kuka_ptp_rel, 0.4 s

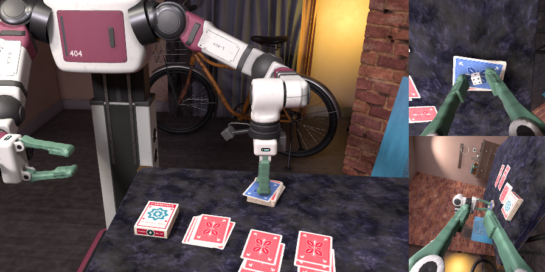R joints 42 -2 42 -86 79 -6, 514 80 150, -2 100 -1, -3 -1 -100, 26. L joints 8 65 84 -117 95 -93, 362 460 34, -1 4 -100, -100 0 1, 32. Torso joints 714. Camera 1128 398 481, -91 -9 -40, -9 100 0

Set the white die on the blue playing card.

R: PTP_REL {A1 0.05, A2 0.05, A3 -0.14, A4 0.09, A5 0.04, A6 -0.08}
L: PTP_REL {A1 3.46, A2 5.01, A3 7.38, A4 6.03, A5 6.56, A6 7.62}
L: GRIP(59.8)
